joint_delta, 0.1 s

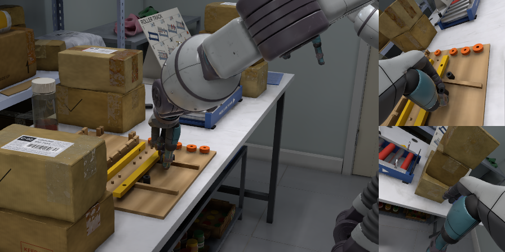R joints -19 22 52 138 44 -81 5, 305 -562 167, 0 0 -100, 94 -34 0, 119, tips 21 -14 152, 30 130 154, 6 130 155. L joints 92 67 -111 110 73 -20 -6, 575 258 39, 3 -3 -100, -60 80 -4, 3, tips 21 -41 153, 24 -74 155, 9 -54 87. Torso joints 515. Base. Camera 146 1513 617, 26 -90 -34, -96 -29 3

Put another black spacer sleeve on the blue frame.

Rt500500500i500500500m500500500 L515513509520513478496497t500496499i501503499m500500496 B500500500
